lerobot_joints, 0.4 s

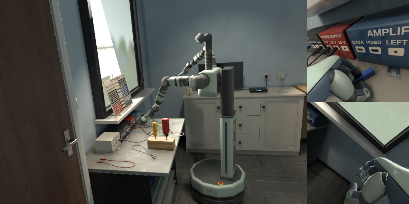R joints 166 30 -27 107 -16 -25 -36, 479 -383 299, -3 17 -98, 99 17 0, 9, tips 14 24 91, 15 55 92, 5 36 62, -8 34 55. L joints 96 0 8 73 31 19 73, 636 256 7, 46 -20 -86, -41 -91 0, 10, tips 15 -24 90, 14 -55 91, 5 -37 62, -8 -34 56. Torso joints 734. Base. Camera -473 1966 739, 48 -84 -25, -88 -47 -8
{"right_j1.pos": 165.5, "right_j2.pos": 30.1, "right_j3.pos": -27.0, "right_j4.pos": 106.9, "right_j5.pos": -16.0, "right_j6.pos": -24.8, "right_j7.pos": -36.0, "right_grip.pos": 11, "right_thumb_x.pos": 14.4, "right_thumb_y.pos": 24.4, "right_thumb_z.pos": 90.6, "right_index_x.pos": 14.6, "right_index_y.pos": 55.2, "right_index_z.pos": 92.1, "right_middle_x.pos": 5.3, "right_middle_y.pos": 36.3, "right_middle_z.pos": 62.1, "right_ring_x.pos": -8.3, "right_ring_y.pos": 33.6, "right_ring_z.pos": 55.3, "left_j1.pos": 95.7, "left_j2.pos": -0.3, "left_j3.pos": 7.6, "left_j4.pos": 73.1, "left_j5.pos": 30.7, "left_j6.pos": 18.8, "left_j7.pos": 73.2, "left_grip.pos": 12, "left_thumb_x.pos": 14.9, "left_thumb_y.pos": -23.7, "left_thumb_z.pos": 90.3, "left_index_x.pos": 14.5, "left_index_y.pos": -55.0, "left_index_z.pos": 91.5, "left_middle_x.pos": 5.0, "left_middle_y.pos": -36.6, "left_middle_z.pos": 62.1, "left_ring_x.pos": -8.2, "left_ring_y.pos": -33.8, "left_ring_z.pos": 55.8, "t1.pos": 734.5, "forward.pos": 0.0, "left.pos": 0.0, "turn_left.pos": 0.0}

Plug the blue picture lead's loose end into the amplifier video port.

{"right_j1.pos": 165.5, "right_j2.pos": 30.1, "right_j3.pos": -27.0, "right_j4.pos": 106.9, "right_j5.pos": -16.0, "right_j6.pos": -24.8, "right_j7.pos": -36.0, "right_grip.pos": 11, "right_thumb_x.pos": 14.4, "right_thumb_y.pos": 24.0, "right_thumb_z.pos": 90.5, "right_index_x.pos": 14.6, "right_index_y.pos": 55.4, "right_index_z.pos": 91.7, "right_middle_x.pos": 5.2, "right_middle_y.pos": 36.3, "right_middle_z.pos": 62.5, "right_ring_x.pos": -9.0, "right_ring_y.pos": 33.6, "right_ring_z.pos": 55.4, "left_j1.pos": 94.6, "left_j2.pos": -0.4, "left_j3.pos": 7.3, "left_j4.pos": 71.7, "left_j5.pos": 30.2, "left_j6.pos": 18.6, "left_j7.pos": 72.7, "left_grip.pos": 11, "left_thumb_x.pos": 14.8, "left_thumb_y.pos": -23.9, "left_thumb_z.pos": 90.2, "left_index_x.pos": 14.4, "left_index_y.pos": -54.7, "left_index_z.pos": 91.2, "left_middle_x.pos": 4.7, "left_middle_y.pos": -37.1, "left_middle_z.pos": 62.6, "left_ring_x.pos": -8.2, "left_ring_y.pos": -34.4, "left_ring_z.pos": 55.5, "t1.pos": 734.5, "forward.pos": -0.1, "left.pos": 0.2, "turn_left.pos": 0.0}
